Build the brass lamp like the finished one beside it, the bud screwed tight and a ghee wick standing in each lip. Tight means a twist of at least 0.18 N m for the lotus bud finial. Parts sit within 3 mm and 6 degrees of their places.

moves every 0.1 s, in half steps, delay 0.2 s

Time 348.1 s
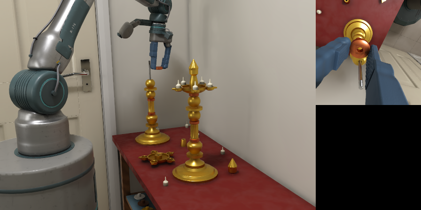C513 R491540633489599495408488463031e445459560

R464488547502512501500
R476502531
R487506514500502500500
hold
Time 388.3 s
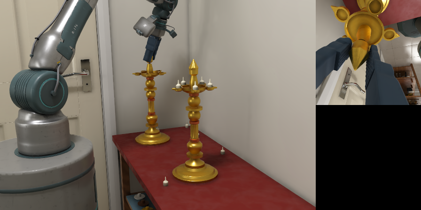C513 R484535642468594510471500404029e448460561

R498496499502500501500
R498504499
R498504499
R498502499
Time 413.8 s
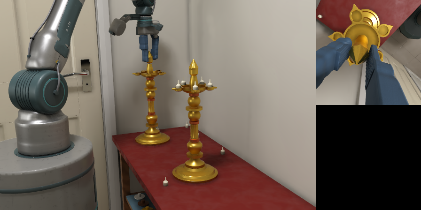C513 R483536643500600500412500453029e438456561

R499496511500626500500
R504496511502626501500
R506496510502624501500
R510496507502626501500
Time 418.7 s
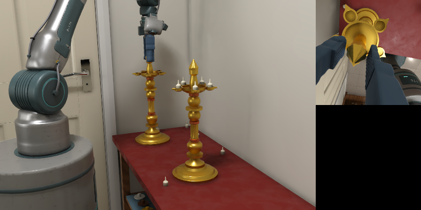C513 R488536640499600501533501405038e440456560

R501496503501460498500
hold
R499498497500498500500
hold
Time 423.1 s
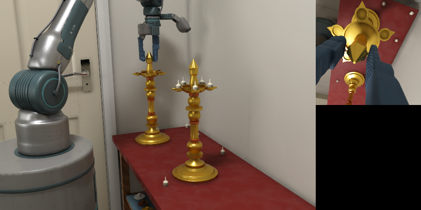C513 R491536646500600500591500541038e443461565

R481496506502374501500
R481496502502374501500
R479496501502376501500
R480496495502376501500
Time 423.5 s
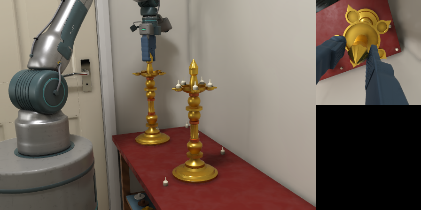C513 R488536649500600500526500597038e442461567

R480498490500376500500
R482498487500374500500
R484498483500374500500
R489496481500376500500
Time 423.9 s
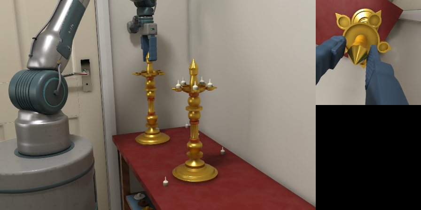C513 R483536648501600500434500575038e439459565

R493496479499376502500
R497496479499376502500
R501498476500376500500
R504496478500376500500
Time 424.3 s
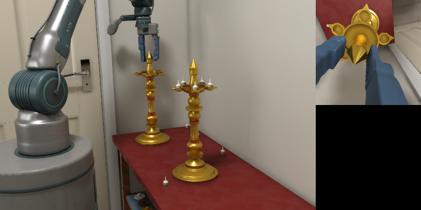C513 R482536644500600500400500497038e438457562

R508496479500374500500
R512496484500374500500
R516498486500376500500
R516498490500376500500
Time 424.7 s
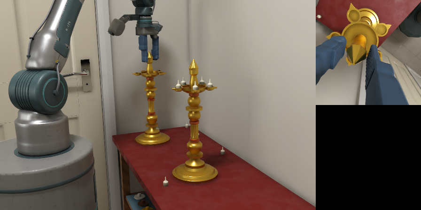C513 R483536641500600501431500428038e437456560

R519498494501376498500
R519496498501374498500
R517496502501378498500
R513498506501400498500
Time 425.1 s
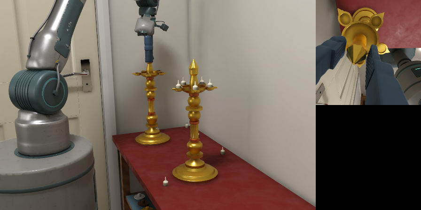C513 R488536640499600500522501403038e440456560

R506498505501426498500
R502496501501460498500
hold
R499498497
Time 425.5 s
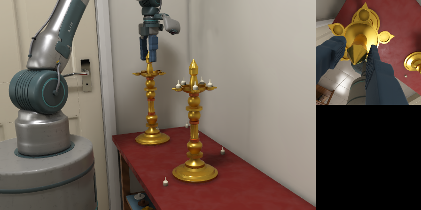C513 R489536641500600500570500429038e441457562

hold
R499498497500500500500
hold
hold
R495496497500528500462
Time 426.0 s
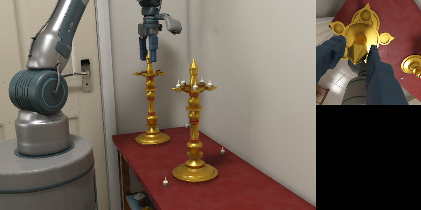C513 R490536641500600500571500429038e441458562

R488496497500560500500
R485496495500590500500
R484498492500606500500
R483498494500616500500
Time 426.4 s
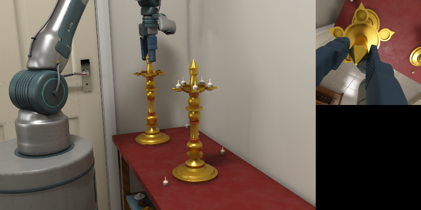C513 R488536641500600500541500409029e440457561

R484496497499620502500
R484496501499620502500
R485496504499618502500
R486496506499618502500
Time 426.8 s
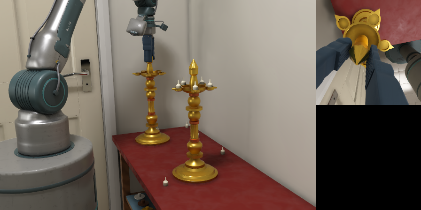C513 R485536641501600500461500408029e438456560

R489498508499620502500
R493498510499620502500
R495498511502618501500
R498498513502618501500
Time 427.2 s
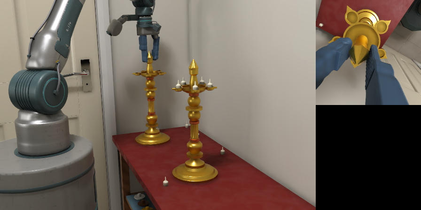C513 R483536643501600499405500468029e438457562

R501498512502618501500
R504498511502620501500
R507498508502620501500
R510498507500620500500
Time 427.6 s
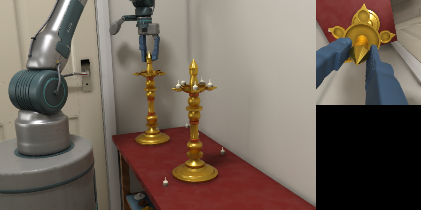C513 R483536647500600500412500548029e439458564

R512498503500618500500
R513498502501618498500
R514498498501618498500
R514498494501618498500
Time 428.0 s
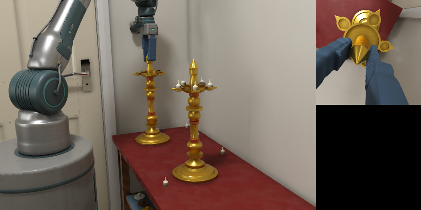C513 R486536648499600500477500597029e441460566

R513498491499620497500
R512498488499620497500
R511498486498618499500
R508498484498618499500
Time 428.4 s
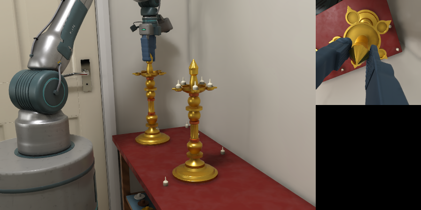C513 R489537648500600500558500582029e442461566

R506498483498618499500
R502498481498618499500
R500498482498610499500
R498498486498572499500
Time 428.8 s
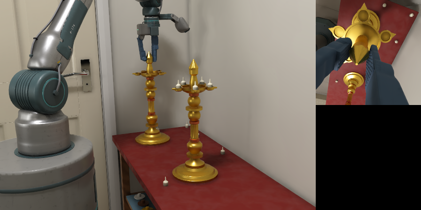C513 R490537645500600501599500512029e442460564

R497498492498530499500
hold
hold
R502498501500460500510
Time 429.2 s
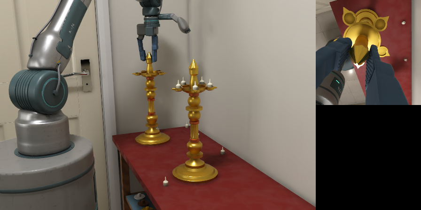C513 R490537644500600500598500479029e442459564

R505498507500420500509
R503498512500390500500
R495498515502378501500
R488496516503374499500
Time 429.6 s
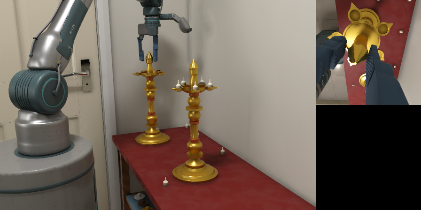C513 R491537646500600500597500524038e443461565

R485496513503374499500
R483496507503374499500
R480496504502374501500
R479496501500374500500
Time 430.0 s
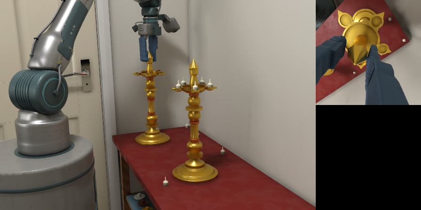C513 R488537649500600500542500591038e442461567

R478496496500374500500
R479498492500374500500
R482496487502374501500
R486498484501376503500
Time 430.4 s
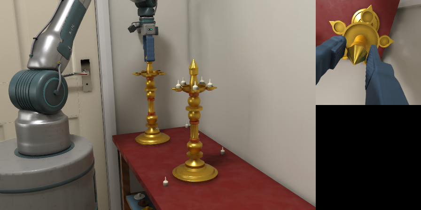C513 R484537649501600500456500590038e440460566

R487496480499376502500
R491496478500374500500
R495496478500374500500
R500496478500374500500
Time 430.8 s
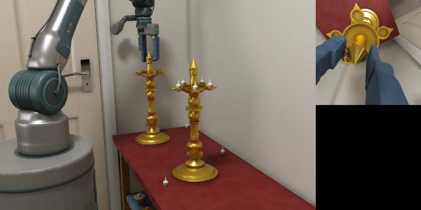C513 R482537646500600500403500523038e438457563

R505498480500376500500
R509498482500386500500
R510498485500402500500
R506496492498440499500
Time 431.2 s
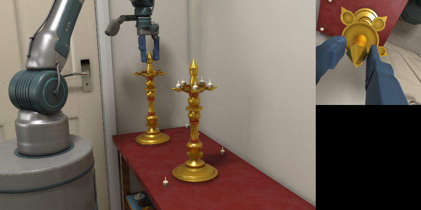C513 R483537642500600501419500442038e438456560

R500496496498476499500
hold
hold
hold
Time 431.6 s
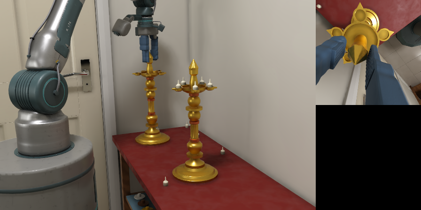C513 R484537641500600500438500422038e438456560

R501498498500500500462
R502498501500504500500
R499498502500528500500
R494498504500552500500
R494498504500566500500
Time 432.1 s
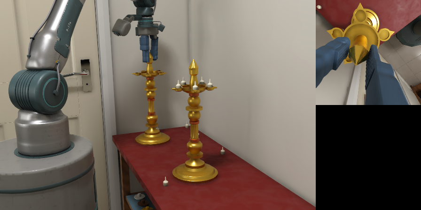C513 R484537642500600500432500426029e438456561

R493498505500570500500
R495498506500570500500
R496498505500570500500
R497498505503568499500
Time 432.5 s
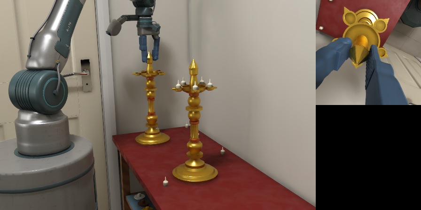C513 R483537643500600499406500466029e438457562

R499498506503568499500
R499498506500568500500
R500498504500570500500
R502498505500570500500
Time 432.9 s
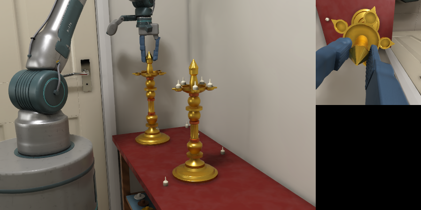C513 R483537645500600500401500514029e438458563

R502498505503568499500
R505498504501568498500
R505498504500570500500
R505498503500570500500
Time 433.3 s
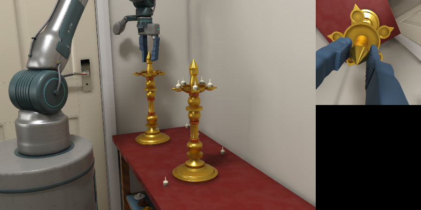C513 R483537647500600500416500553029e439458564

R505498503501568498500
R506498501501568498500
R507498499500566500500
R505496498500552500500
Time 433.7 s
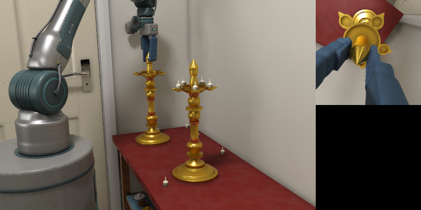C513 R485537648500600500450500587029e440460566

R504496497500536500500
R504496497501526498500
R502496496501524498500
R502496496500524500500
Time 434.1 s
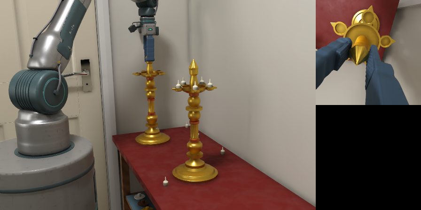C513 R486537648500600500483500599029e441460566

R502496496500524500500
R502496496500524500500
R503496495500524500500
R503496495500524500500
